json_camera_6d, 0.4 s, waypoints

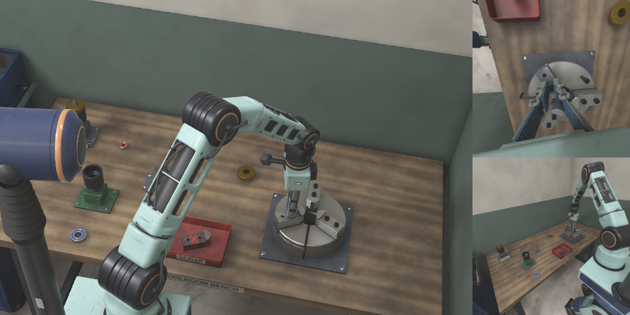R 149 134 1904, -3 68 73, 0 -73 68, 12. Base. Camera 1592, 3 -69 -72
{"arm": {"position": [0.149, 0.134, 1.904], "rotation": [-1.000, -0.016, -0.022, -0.003, -0.729, 0.684], "gripper": 0.012}, "base": [0.000, 0.000, 0.000]}

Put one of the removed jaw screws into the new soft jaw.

{"arm": {"position": [0.152, 0.134, 1.902], "rotation": [-0.926, 0.252, -0.281, -0.376, -0.678, 0.632], "gripper": 0.008}, "base": [0.000, 0.000, 0.000]}
